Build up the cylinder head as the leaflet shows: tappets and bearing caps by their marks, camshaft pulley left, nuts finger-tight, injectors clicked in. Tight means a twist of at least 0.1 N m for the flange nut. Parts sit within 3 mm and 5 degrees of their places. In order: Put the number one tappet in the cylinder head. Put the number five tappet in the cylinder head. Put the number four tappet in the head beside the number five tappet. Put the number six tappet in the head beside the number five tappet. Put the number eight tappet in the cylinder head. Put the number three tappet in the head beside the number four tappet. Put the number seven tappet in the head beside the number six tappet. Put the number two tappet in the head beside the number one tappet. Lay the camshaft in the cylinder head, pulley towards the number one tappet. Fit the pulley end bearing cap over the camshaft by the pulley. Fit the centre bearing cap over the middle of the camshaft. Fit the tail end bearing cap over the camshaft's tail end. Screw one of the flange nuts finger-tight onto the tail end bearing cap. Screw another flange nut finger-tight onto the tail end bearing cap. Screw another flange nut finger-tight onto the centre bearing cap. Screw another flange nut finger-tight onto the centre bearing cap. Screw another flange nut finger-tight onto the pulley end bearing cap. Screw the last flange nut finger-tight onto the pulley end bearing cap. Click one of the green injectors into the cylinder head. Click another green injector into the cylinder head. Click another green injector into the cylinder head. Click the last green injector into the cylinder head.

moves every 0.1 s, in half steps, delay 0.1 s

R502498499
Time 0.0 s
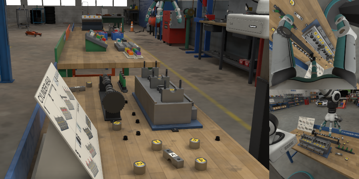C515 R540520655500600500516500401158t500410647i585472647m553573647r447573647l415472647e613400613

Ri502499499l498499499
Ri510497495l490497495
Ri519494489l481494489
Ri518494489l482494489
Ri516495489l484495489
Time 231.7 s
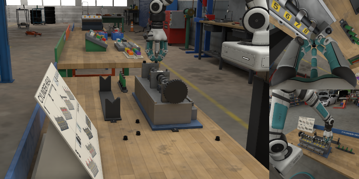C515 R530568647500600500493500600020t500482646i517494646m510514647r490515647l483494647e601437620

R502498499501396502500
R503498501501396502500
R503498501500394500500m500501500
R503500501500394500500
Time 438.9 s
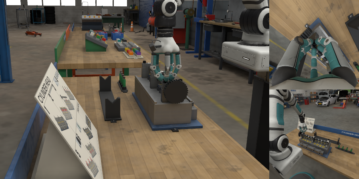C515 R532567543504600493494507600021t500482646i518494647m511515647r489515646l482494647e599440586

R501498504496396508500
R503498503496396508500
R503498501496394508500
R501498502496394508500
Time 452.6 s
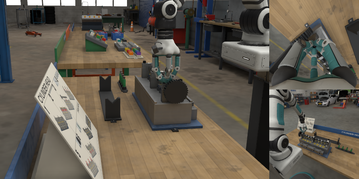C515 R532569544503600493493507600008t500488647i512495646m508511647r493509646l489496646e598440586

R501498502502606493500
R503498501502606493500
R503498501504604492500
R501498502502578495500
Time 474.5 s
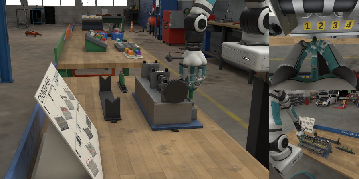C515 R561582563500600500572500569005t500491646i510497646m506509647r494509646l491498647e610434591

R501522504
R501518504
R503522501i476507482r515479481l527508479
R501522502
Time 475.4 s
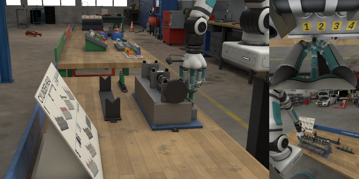C515 R561584563500600500572500569005t500491646i510497646m507509646r494509646l491497647e607435590

R501492502
R501492502
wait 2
R501494502t500510494i487504492m491488491r508488492l514505491
R501496502t500499500i499500500m500499500r500499500l501500500
Ri501500500m500501500r500501500l499500500
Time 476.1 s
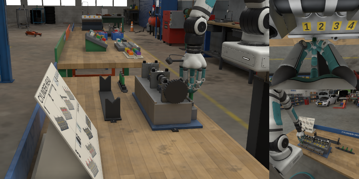C515 R561584563500600500572500569005t500491647i510497646m507509647r494509646l491497647e608435590

Rr500500499
Rt500500499i500500499m500500499r500500499l500500499
R501496502t500499499i501500499m500500499r500500499l500500499
R501478504t500495499i504498499m503503499r498503499l496498499
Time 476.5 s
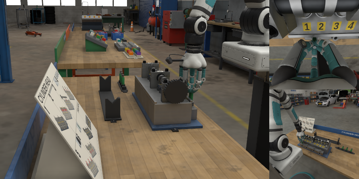C515 R561584563500600500572500569010t500489647i512497647m508512647r492512647l489496648e608435590

R500454506t500491500i508497500m505506499r494507499l491497499
R492430520t500489500i510496500m507509499r492511499l489496499
R482418538t500490501i509496501m506507500r493509501l490497500
R468426558500502500500i505498501m503504501r497504502
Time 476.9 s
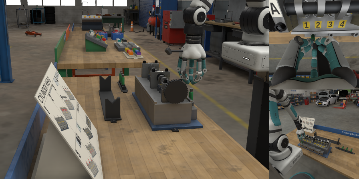C515 R559573566499600500572500569028t500479646i520494646m513518646r487519645l481494646e615432595

R457442575t500497500i503499501r500500501
R450462586
R448478591502502499500
R445490595
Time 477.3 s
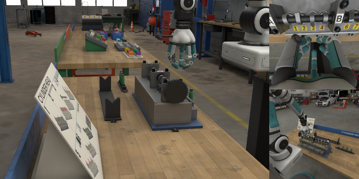C515 R550562582500600500573501568035t500475646i523492647m515520647r485521647l476492646e622430602

R445498594500502500500
R445502594500502500500
R445504594
R445504594503502501500
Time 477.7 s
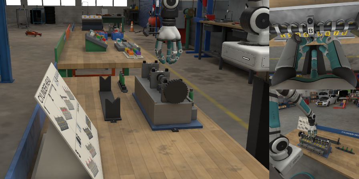C515 R538561602500600499574501567035t500475646i524492647m515520647r485521647l476492646e615431605

R447504594
R447504594502502499500
R447504594500504500500
R447504594
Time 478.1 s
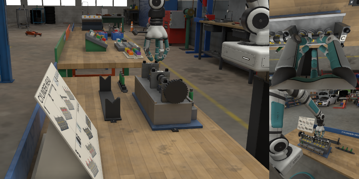C515 R526562622501600499575500566035t500475646i524492647m515520647r485521647l476492646e605434611

R447502594503502501500
R447502594503502501500
R446502592
R446502592501502502500
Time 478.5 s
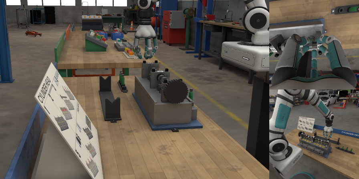C515 R514563642500600499576500564035t500475646i524492647m515520647r485521647l476492646e595440618

R446502592
R448506591500502500500
R448510591
R448518591503502501500
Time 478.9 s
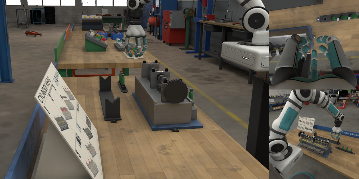C515 R502564662501600499577500563035t500475646i524492647m515520647r485521647l476492646e584448628

R451528588503502501500
R454546578
R459560568501502502500
R472574551
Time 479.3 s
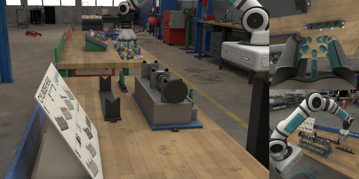C515 R491572680501600499578500563035t500475646i524492647m515520647r485521647l476492646e574462638

R484578531
R492566514
R499544503
R501520497
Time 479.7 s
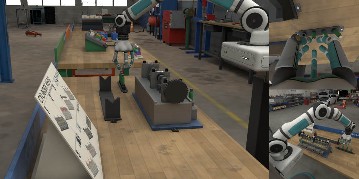C515 R487588686500600499578500562035t500475646i524492647m515520647r485521646l476492646e567476644

hold
hold
R503496497500502500500
hold
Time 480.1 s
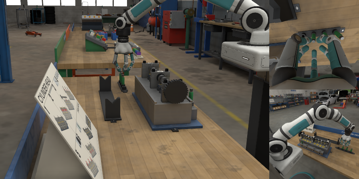C515 R488589686500600500579500562035t500475646i524492647m515520647r485521646l476492646e567477644

R502498499
hold
hold
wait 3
R503512497t500501500i498500500m499498500r500499500l501500500
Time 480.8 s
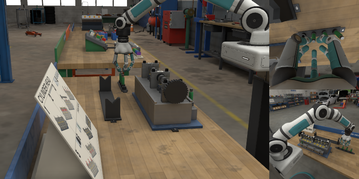C515 R488589686500600500579500561035t500475646i524492647m515520647r485521646l476492646e566477644

R503524497t500505500i495502500m497496500r502496500l504501500
R502530495m497495500
R501524497t500505500i495502500m497495500r503496500l505502500
R503520497t500505500i494502500m496495500r503496500l505502500
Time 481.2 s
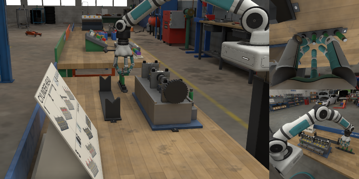C515 R488594686500600500579500561028t500479646i520494647m513518647r487518647l479493647e565479645

R502514499t500505500i494502500m496495500r503496500l505502500
R502508499t500505500i494502499m496495499r503496500l505502500
Rt500505500i494502499m496495499r503496500l505502500
Rt500505500i494502500m496495500r503496500l505502500
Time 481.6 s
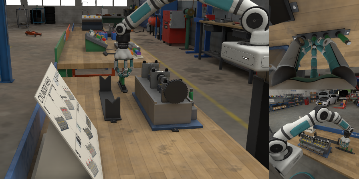C515 R488597685500600500579500561018t500484647i515495647m509513647r489514647l483495647e565482645

Rt500505500m497496500r503496500l505502500
Rt500505500i494502500r504495500l506502500
Rt500500499i496501500m500499498r504495499l501500499
Rt500505497i492502495m495493495r504495496l507502496
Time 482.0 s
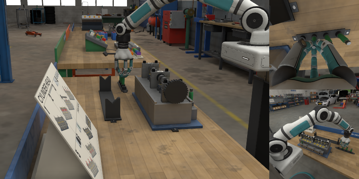C515 R488598686500600500579500561009t500488648i511497648m507510648r492511648l488496648e565481645

R504496499t500512493i482505488m489484489r509487489l516505489
R502476499t500519489i474508480m484478482r515480482l525508482
R502448499t500520487i472509478m483477480r516478480l527509479
R504418494i472508478m484477480
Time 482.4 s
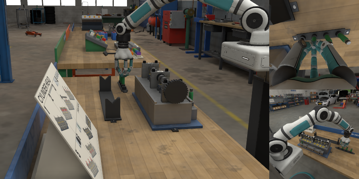C515 R488596686500600500579500561005t500489647i509498647m505508647r493509646l489496647e565480645

R507398491i473508479
R513388483r517479481l526510480
R518390474
R527396463
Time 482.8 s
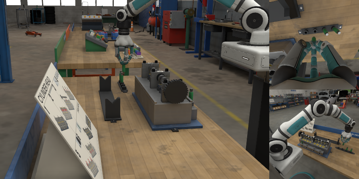C515 R489576684500600500579500561005t500490646i509498647m505508647r493508646l489496646e571469641

R535404451
R545416437
R554430427
R560450419
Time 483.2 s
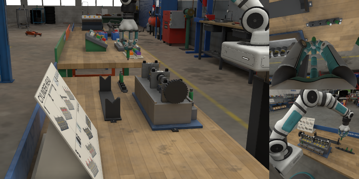C515 R494558676499600500579500561005t500490646i509498647m505508647r493508646l489497646e581453633

R562466412
R563480409
R566490408
R566500408
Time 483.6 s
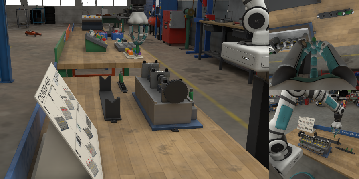C515 R509548655500600500579500561005t500490646i509498647m505508647r493508646l489497646e595440623

R567508410i473507479r517480481l526511480
R565514410
R563518411
R563520411
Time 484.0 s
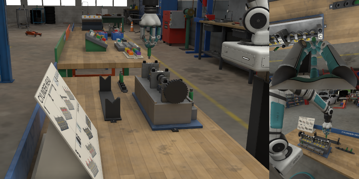C515 R523550635500600500579500561005t500490646i509498647m505508647r493509646l489497646e607434614

R565520410
R565518410
R565518410
R566520412
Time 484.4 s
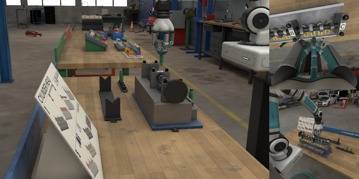C515 R536554616500600500579500561005t500490646i509498647m505508647r493509646l489497646e617430609

R564522413
R562524414
R561532416
R551550430i472505479m485477481
